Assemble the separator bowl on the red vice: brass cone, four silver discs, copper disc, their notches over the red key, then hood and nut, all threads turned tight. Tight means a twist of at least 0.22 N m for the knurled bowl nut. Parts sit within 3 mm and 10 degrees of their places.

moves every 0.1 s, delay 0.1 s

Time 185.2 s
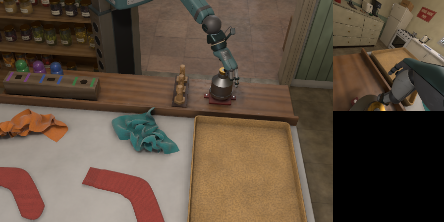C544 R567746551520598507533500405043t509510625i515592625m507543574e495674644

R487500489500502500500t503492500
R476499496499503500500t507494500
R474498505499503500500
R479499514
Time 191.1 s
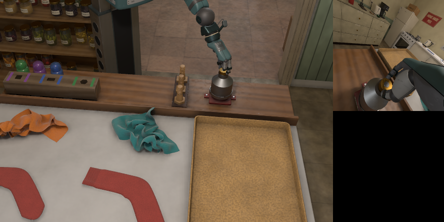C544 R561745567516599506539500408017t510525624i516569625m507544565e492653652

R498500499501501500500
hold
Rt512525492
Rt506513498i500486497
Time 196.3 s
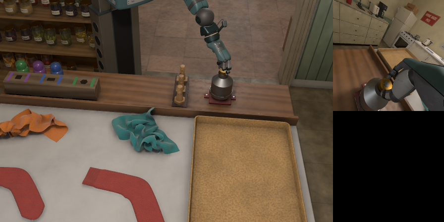C544 R561745567516599507539500408020t509523624i516571626m507545563e492653652

Rt502489500i500509500m500499503
R499499500t504480500i500521499m500499507
R500499500500500500500t504484500i500515499m500498507
Rt503492500i500507500m499500506
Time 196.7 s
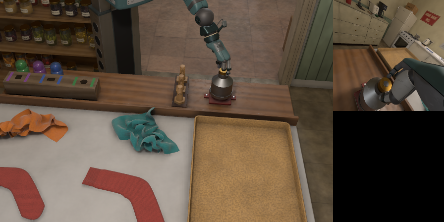C544 R560745567516598507539500408035t511513624i515582626m507544566e492653652

Rt502498500m499500505
hold
Rm500500502
hold
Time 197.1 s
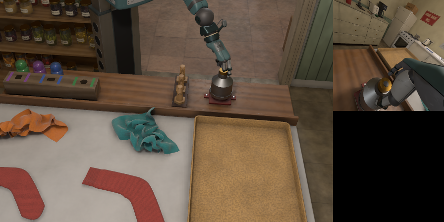C544 R560745567516598507539500408047t515504624i515589626m506543574e492653652

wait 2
R500492500
R500478500
R498467503
R494464508
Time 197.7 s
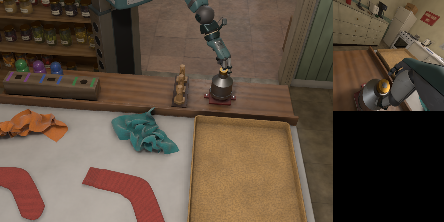C544 R561741567516598507539500408047t515504624i515589626m506543574e491651653

R487467516
R478473527
R472478535
R471480537
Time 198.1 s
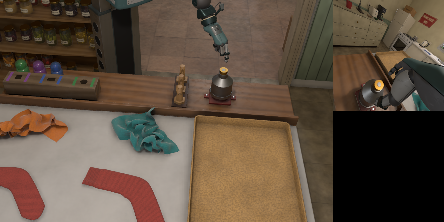C544 R554726576516598506539499408047t515504624i515589626m506543574e483634664

R476484531
R482488524
R489493515
R495497506
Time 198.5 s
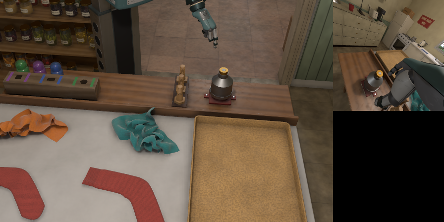C544 R545720587516598506538499408047t515504624i515589626m506543574e477626672

R499500501
hold
hold
hold
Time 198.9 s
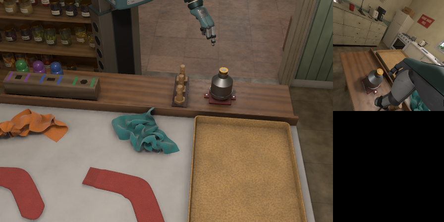C544 R544720589516599506538500408047t515504624i515589626m506543574e476625673

hold
hold
hold
hold
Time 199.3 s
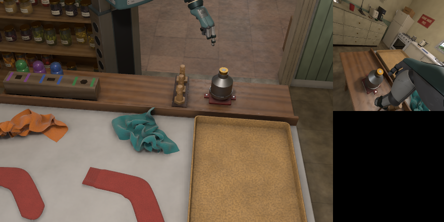C544 R544720589516599507539500408047t515504624i515589626m506543574e476625673

hold
hold
hold
hold
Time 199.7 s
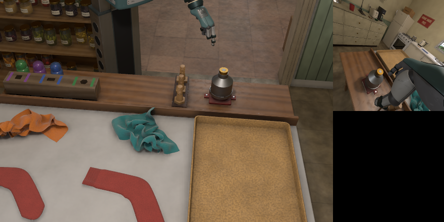C544 R544720589516599507539500408047t515504624i515589626m506543574e476625673

done
